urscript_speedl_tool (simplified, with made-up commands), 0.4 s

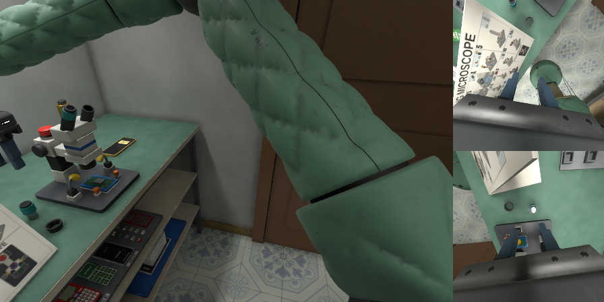R -515 294 428, 0 100 0, -99 0 14, 43. L -409 166 252, 1 100 0, 99 -1 10, 40. Base. Camera 1298, 0 52 86, 100 -1 0

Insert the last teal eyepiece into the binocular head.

right: speedl(in_tool([0.016, 0.037, 0.190, 0.00, -0.01, 0.07]), a=5)
right: rq_move(155)
left: speedl(in_tool([0.001, -0.001, 0.001, 0.00, 0.00, 0.00]), a=5)
left: rq_move(163)
set_base([0.000, 0.000, 0.000])
